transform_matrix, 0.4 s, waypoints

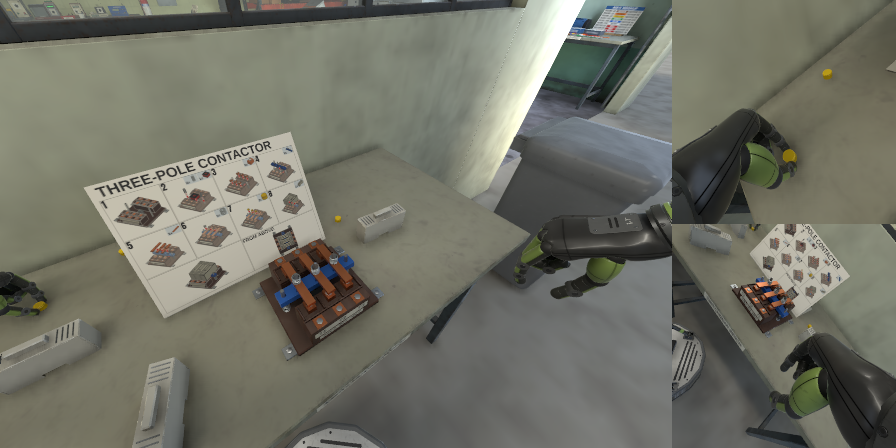R 334 -275 213, 0 0 -100, 43 90 0, 18, tips 15 24 124, 15 70 125, 6 44 74, -10 40 66, -21 39 60. L 315 703 15, 10 -22 -97, -92 -39 0, 6, tips 15 -32 124, 16 -62 125, 6 -44 70, -10 -40 62, -21 -39 56. Base. Camera 102 9 535, 72 7 -69, 9 -100 0
right matrix: -0.901 0.434 0.001 0.334 0.434 0.901 0.002 -0.275 0.000 0.002 -1.000 0.213; gripper: 0.018; thumb: 0.015 0.024 0.124; index: 0.015 0.070 0.125; middle: 0.006 0.044 0.074; ring: -0.010 0.040 0.066; little: -0.021 0.039 0.060
left matrix: 0.380 -0.920 0.097 0.315 -0.894 -0.392 -0.216 0.703 0.237 -0.004 -0.972 0.015; gripper: 0.006; thumb: 0.015 -0.032 0.124; index: 0.016 -0.062 0.125; middle: 0.006 -0.044 0.070; ring: -0.010 -0.040 0.062; little: -0.021 -0.039 0.056
base: 0.000 0.000 0.000

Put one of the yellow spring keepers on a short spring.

right matrix: -0.901 0.434 0.000 0.335 0.434 0.901 0.003 -0.275 0.001 0.002 -1.000 0.213
left matrix: 0.327 -0.941 0.084 0.315 -0.915 -0.337 -0.223 0.673 0.238 -0.004 -0.971 0.039; gripper: 0.000; thumb: 0.015 -0.039 0.123; index: 0.016 -0.056 0.124; middle: 0.006 -0.044 0.069; ring: -0.010 -0.041 0.061
base: 0.000 0.000 -0.001
